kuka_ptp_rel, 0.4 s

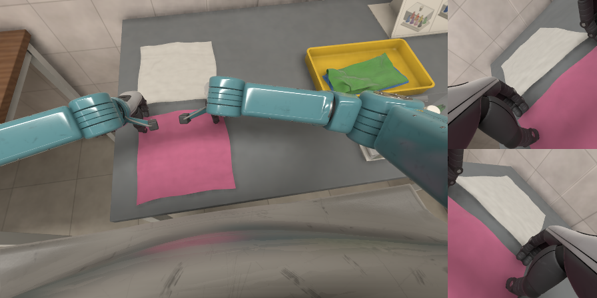R joints 53 20 -77 102 15 -86 76, 467 -34 24, -1 0 -100, 100 0 -1, 35, tips 15 22 124, 21 71 125, 4 72 125. L joints 58 45 -83 115 20 -72 78, 467 165 25, 1 0 -100, -100 1 -1, 34, tips 15 -22 125, 21 -71 126, 4 -71 125. Torso joints 332. Base. Head -9 66. Camera 119 -9 544, 40 -6 -91, -15 -99 0

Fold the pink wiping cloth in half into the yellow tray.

R: PTP_REL {A1 0.25, A2 -0.05, A3 -0.91, A4 -0.54, A5 0.00, A6 0.46, A7 0.77}
R: GRIP(34.4)
L: PTP_REL {A1 -0.42, A2 -0.33, A3 -0.18, A4 -0.65, A5 -0.58, A6 0.24, A7 0.25}
L: GRIP(34.2)
